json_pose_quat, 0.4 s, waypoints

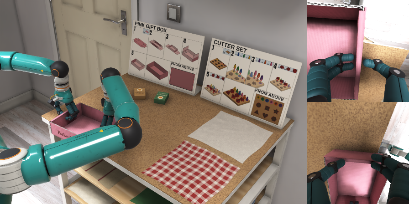R 554 -139 77, 1 1 -100, -96 -26 -1, 59, tips 0 -38 139, 12 38 139, -12 38 140. L 518 123 36, -1 0 -100, -12 99 1, 18, tips 0 19 130, 12 -16 130, -12 -16 131. Base. Camera -197 -973 897, 65 55 -53, 64 -76 0
{"right": {"position": [0.554, -0.139, 0.077], "rotation": [0.005, -0.795, 0.607, 0.000], "gripper": 0.059, "thumb": [0.000, -0.038, 0.139], "index": [0.012, 0.038, 0.139], "middle": [-0.012, 0.038, 0.140]}, "left": {"position": [0.518, 0.123, 0.036], "rotation": [0.004, 0.058, -0.998, -0.003], "gripper": 0.018, "thumb": [0.000, 0.019, 0.130], "index": [0.012, -0.016, 0.130], "middle": [-0.012, -0.016, 0.131]}, "base": [0.000, 0.000, 0.000]}

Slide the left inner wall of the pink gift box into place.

{"right": {"position": [0.557, -0.147, 0.103], "rotation": [0.007, -0.795, 0.607, 0.000], "gripper": 0.060, "thumb": [0.000, -0.039, 0.138], "middle": [-0.012, 0.037, 0.139]}, "left": {"gripper": 0.005, "thumb": [0.000, 0.013, 0.130], "index": [0.012, -0.008, 0.130], "middle": [-0.012, -0.008, 0.131]}}
